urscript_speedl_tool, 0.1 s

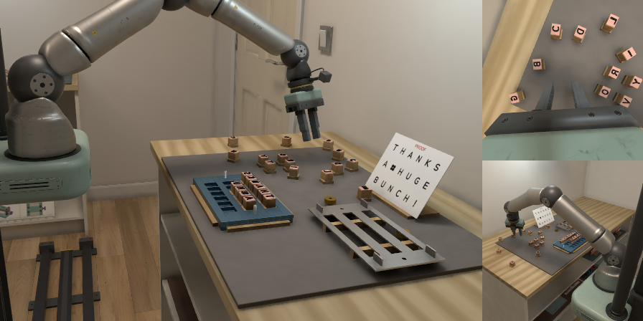R 201 335 1265, 24 94 -23, -69 0 -73, 34. Base. Camera 411, 1 31 95, 100 -3 0

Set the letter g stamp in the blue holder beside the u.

speedl(in_tool([-0.036, -0.268, -0.008, 0.18, 0.24, -0.33]), a=5)
rq_move(176)
set_base([0.000, 0.000, 0.00])
